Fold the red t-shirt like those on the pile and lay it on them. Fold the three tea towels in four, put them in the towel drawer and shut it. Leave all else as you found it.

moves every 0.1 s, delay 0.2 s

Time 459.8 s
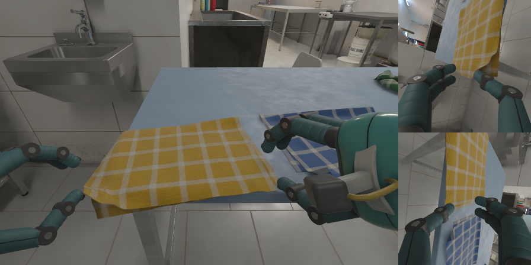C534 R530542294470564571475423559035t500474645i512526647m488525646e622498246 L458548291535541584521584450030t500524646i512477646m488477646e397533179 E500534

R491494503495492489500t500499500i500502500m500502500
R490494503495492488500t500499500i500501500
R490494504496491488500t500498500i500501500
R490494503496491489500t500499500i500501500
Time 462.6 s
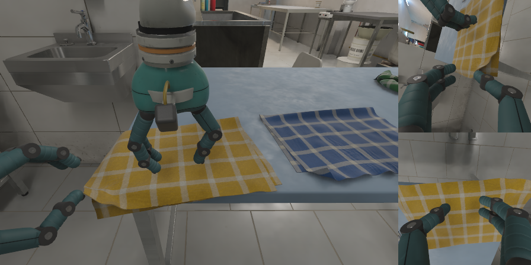C534 R495549303500600505401501489049t500466646i512533647m488533647e566477282 L458548291536541584521584450030t500524646i512477646m488477646e397533179 E500534

R500513500
R500508500
hold
hold
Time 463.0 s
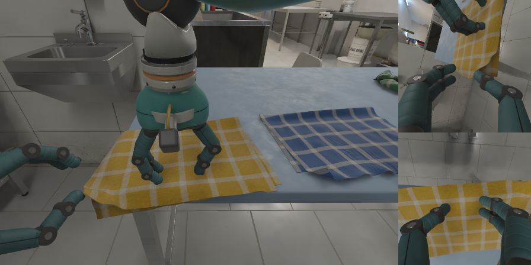C534 R495554303500600505401501489049t500466646i512533647m488533647e565480281 L458548291536541584521584450030t500524646i512477646m488477646e397533179 E500534

R501505501500500501500
R502510502500500502500
R502509502
R500505501
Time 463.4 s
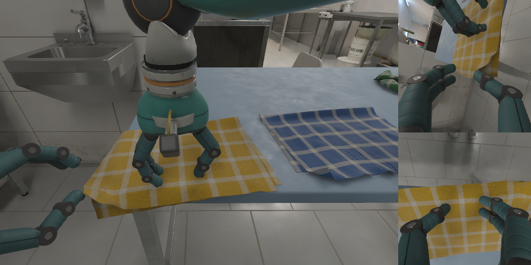C534 R495555304499600505401500489049t500466646i512533647m488533647e565480281 L458548292536541584521584450030t500524646i512477646m488477646e397533179 E500534

R499503500
R500503500
hold
hold
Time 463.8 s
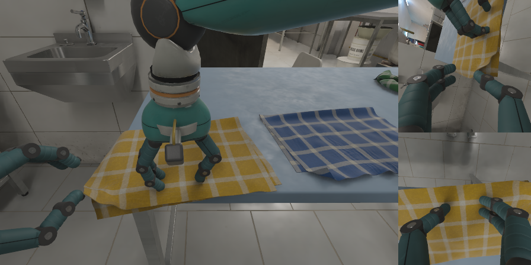C534 R495558304498600505401499489049t500466646i512533647m488533647e566482281 L458548291536541584521584450030t500524646i512477646m488477646e397533179 E500534

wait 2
Rt500499500
Li500499500
L497499500499500501500
L493497499497501503500t500501500m500499500
L491496498495502504500
L490496498494502504500i500499500m500499500
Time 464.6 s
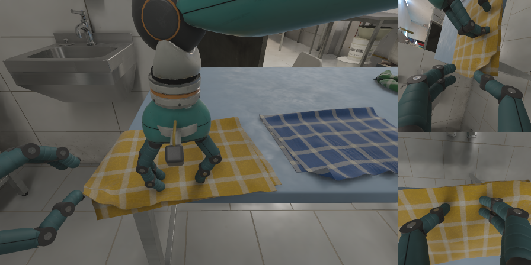C534 R495558304498600505401499489049t500466645i512533647m488533647e566482281 L457548291535542584520584450031t500524646i512477646m488477646e396533180 E500534

Ri500501500 L490496498495502504500t500501500m500499500
L490496498495503504500m500499500
L490496498494503504500t500501500i500499500m500499500
L490496499494502505500m500499500
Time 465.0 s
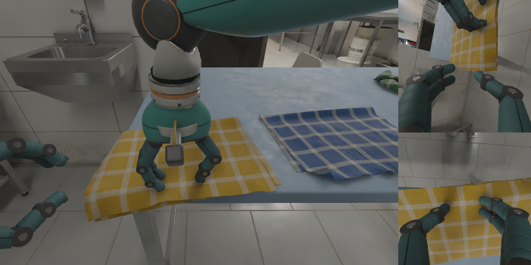C534 R495558304498600505401499489050t500466645i512533647m488533647e566482281 L453546290535550579514581443032t500525646i512476646m488476647e389528184 E500534

L493497499
L497499499499501501500
hold
hold
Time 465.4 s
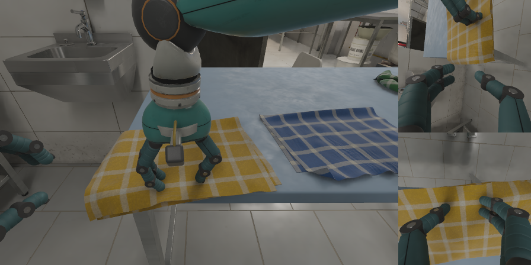C534 R495559304498600505401499489050t500466645i512533646m488533647e566482281 L449545290534558574507577437034t500526646i512475646m488475647e382522189 E500534

L500499502499500501500t500501500i500499500m500499500
L501494510496503505500
Rt500499500 L501488519493507510500t500502500i500498500m500498500
L500485523492509512500
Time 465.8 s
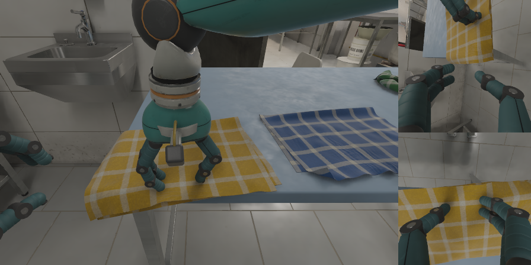C534 R495559304498600505401499489050t500466645i512533646m488533647e566482281 L449544290534559574506577436035t500527646i512475646m488475647e381521190 E500534

L500484523492509512500t500502500i500498500m500498500
L501485522492509512500
L501484522492509512500t500502500i500498500m500498500
L501484523492509512500t500501500
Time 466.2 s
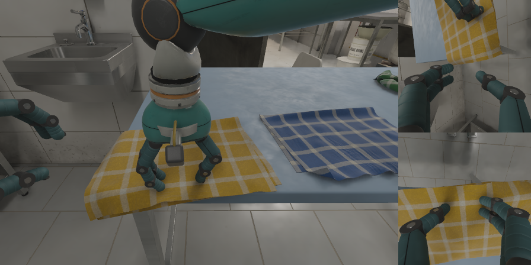C534 R495559304498600505401499489050t500466645i512533646m488533647e566482281 L449539298531571563486569429039t500528646i512473646m488473647e377513212 E500534

L502486523492509512500t500501500
L508493522493510510500t500501500i500499500m500499500
L514499522493512508500i500499500m500499500
L517503521493513507500t500501500i500499500m500499500
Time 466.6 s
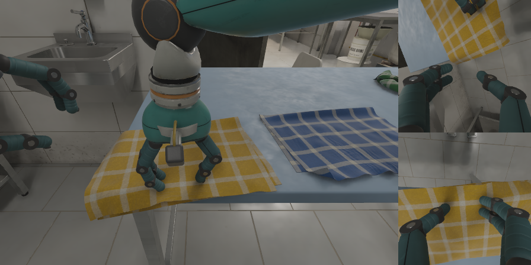C534 R495559304498600505401499489050t500466645i512533646m488533647e566482281 L449532308524583549465555424042t500530646i512471646m488471647e379504234 E500534

L517503521494513507500t500502500i500498500m500498500
Rt500499501 L517503522494513507500
L517503522494513507500i500498500
L518503522494514507500m500499500
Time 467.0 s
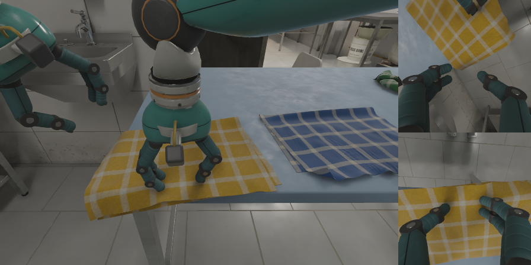C534 R495559304498600505401499489050t500466645i512533646m488533647e566482281 L456533317522591536445542428044t500531646i512470646m488470647e388500250 E500534

L517503522494513507500t500501500m500499500
Rt500499500 L517503521494513507500i500499500m500499500
L517504521494513507500t500502500i500499500m500498500
L518504522494513507500
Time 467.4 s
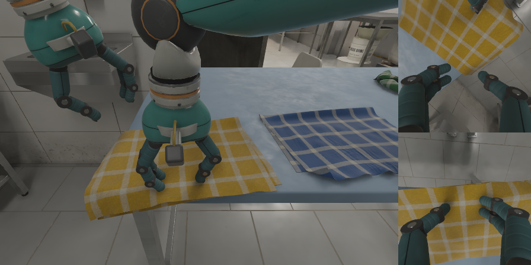C534 R495558304498600505401499489050t500466646i512533646m488533647e566482281 L463534327518596522427528438047t500532646i512468646m488469647e400496263 E500534

L518504521494513507500i500499500
L517505514496512505500
L517508508498510504500
Rt500499500i500500501 L516509506498509503500
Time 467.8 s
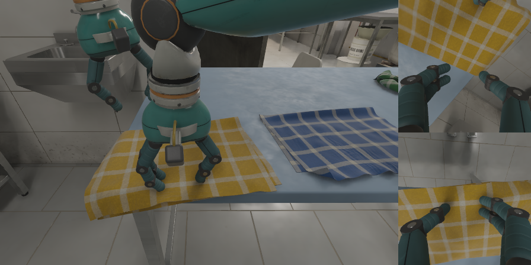C534 R495558304498600505401499489050t500466646i512533646m488533647e566482281 L471536336511599510414514452049t500534646i512468646m488467647e417490274 E500534

L517510506498510502500
L517509506498510502500
L517510506498510503500
L518509506498510502500
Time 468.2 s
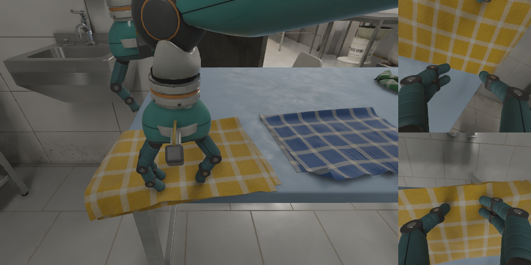C534 R495558304498600505401499489050t500466646i512533647m488533647e566482281 L479540339508600504407509466050t500534646i512467646m488467647e428488278 E500534

Rt500499499i500501500 L518509506498510502500
L517510506498510503500
L516510506499509502500
Rt500501500 L510511503500505501500
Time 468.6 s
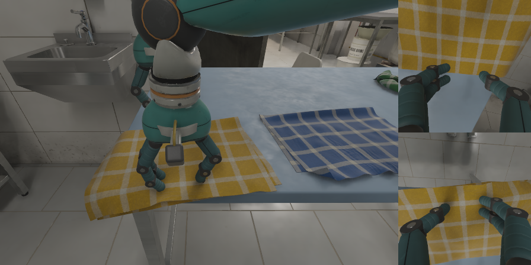C534 R495558304498600505401499489050t500465645i512533647m488533647e566482281 L487545341504600499402503482050t500534646i512467646m488467647e446485280 E500534

L503514501
L500516500500500500500
L500514500
L500508500
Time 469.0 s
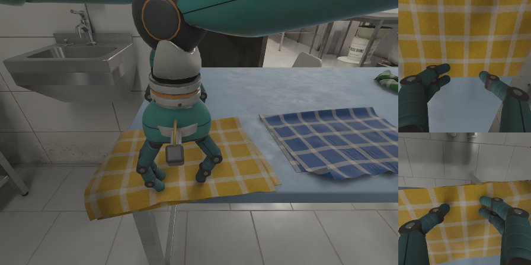C534 R495558304498600505401499489050t500466645i512533647m488533647e566482281 L491549343502600498401502488050t500534646i512467646m488467647e452486279 E500534

hold
hold
hold
hold
L500501500
